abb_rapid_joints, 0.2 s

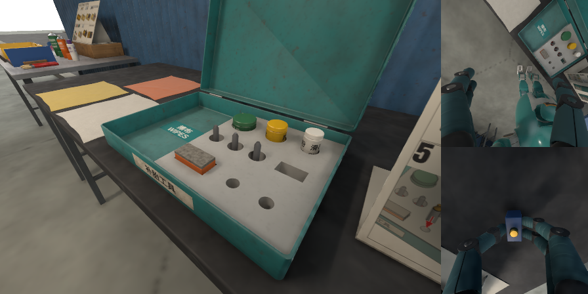R joints 74 93 -101 68 118 -59 70, 378 -648 41, 1 0 -100, 4 -100 0, 22, tips 0 -20 145, 12 19 146, -12 18 147. L joints 131 60 -86 64 -61 115 -53, 474 233 484, 0 0 -100, 0 -100 0, 126, tips 0 75 145, 12 -74 147, -12 -74 147. Torso joints 484. Base. Head -6 34. Camera 196 -9 238, 82 -8 -56, -10 -100 0
T_ROB_R: MoveAbsJ [73.8,93.2,-101.5,68.1,118.2,-59.5,69.7], vmax, fine, tool0;
T_ROB_R: g_MoveTo 21.9;
T_ROB_R: Set_thumb [0.0,-20.5,145.3];
T_ROB_R: Set_index [11.5,18.6,146.3];
T_ROB_R: Set_middle [-11.5,18.4,146.8];
T_ROB_L: MoveAbsJ [130.6,59.7,-86.0,63.9,-61.1,114.9,-53.3], vmax, fine, tool0;
T_ROB_L: g_MoveTo 126.1;
T_ROB_L: Set_thumb [0.0,75.1,145.4];
T_ROB_L: Set_index [11.5,-74.1,146.5];
T_ROB_L: Set_middle [-11.5,-74.1,146.5];
Set_torso [483.8];
Set_base [0.0,0.0,0.0];
Set_head [-5.7,34.3];

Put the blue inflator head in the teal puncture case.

T_ROB_R: g_MoveTo 6.9;
T_ROB_R: Set_thumb [0.0,-9.4,141.7];
T_ROB_R: Set_index [11.5,10.7,144.4];
T_ROB_R: Set_middle [-11.5,9.7,144.1];
Set_base [0.0,0.2,0.0];
Set_head [-5.8,34.3];
